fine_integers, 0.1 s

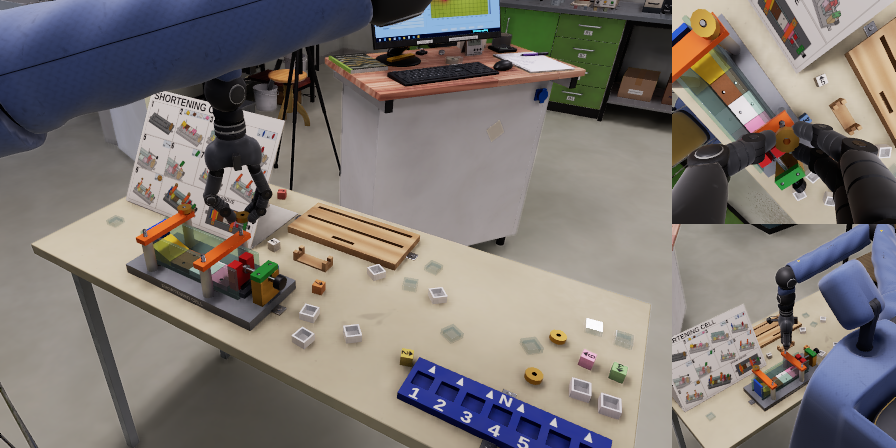R 621 -249 169, 2 -2 -100, 75 -67 2, 19, tips 0 -20 176, 15 20 178, -15 21 178. Base. Camera -102 -865 727, 75 40 -53, 48 -88 2
62080,-24916,16905,28479,12737,106,1870,0,-2047,17590,1517,2029,17753,-1517,2117,17769,0,0,0

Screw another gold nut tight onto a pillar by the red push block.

62123,-24252,16164,28351,13166,133,427,0,-953,17190,1517,1192,17492,-1517,1234,17497,3,10,6
